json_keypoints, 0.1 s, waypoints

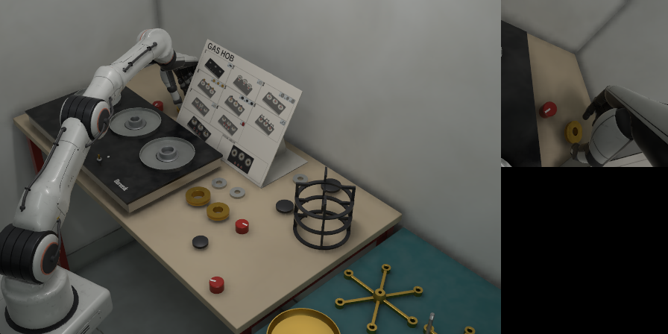R 909 167 54, 7 -23 -97, 94 35 -2, 39, tips 21 25 177, 22 108 178, 9 62 106, -14 57 94, -30 56 84. Base. Camera -591 -940 1187, 69 39 -61, 49 -87 0
{"arm": {"points": [900.9, 194.5, 170.3, 881.4, 156.4, 54.4, 936.1, 177.1, 53.2], "thumb": [21.4, 24.9, 176.7], "index": [21.8, 107.6, 178.0], "middle": [8.7, 61.8, 105.5], "ring": [-13.9, 57.1, 93.7], "little": [-30.4, 55.7, 84.4]}, "base": [0.0, 0.0, 0.000]}

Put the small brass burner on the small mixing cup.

{"arm": {"points": [901.0, 194.2, 157.2, 881.4, 156.6, 41.1, 936.6, 177.5, 40.0], "thumb": [21.5, 24.4, 176.7], "index": [21.8, 107.8, 177.9], "middle": [8.7, 62.0, 105.7], "ring": [-13.8, 57.3, 94.0], "little": [-29.4, 55.4, 84.4]}, "base": [-0.1, -0.1, 0.000]}
